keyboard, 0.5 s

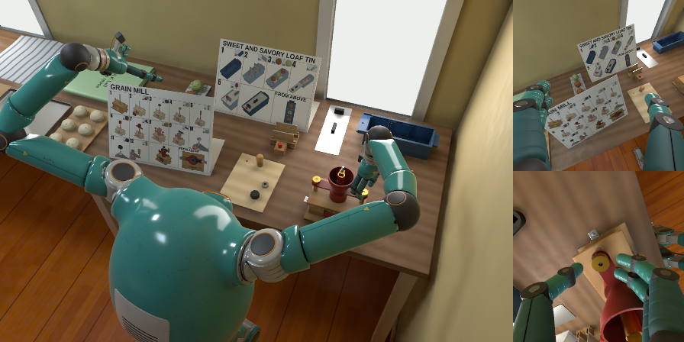R 303 1190 888, -2 100 -1, -74 -2 -67, 44, tips 0 -30 145, 12 32 146, -12 30 146. L -378 826 1094, 46 61 64, 71 18 -68, 126, tips 0 75 145, 12 -74 147, -12 -74 147. Base. Camera 1338, -3 77 63, 100 4 0

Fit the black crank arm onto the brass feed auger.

R> d43 r13 s18 q29 z5
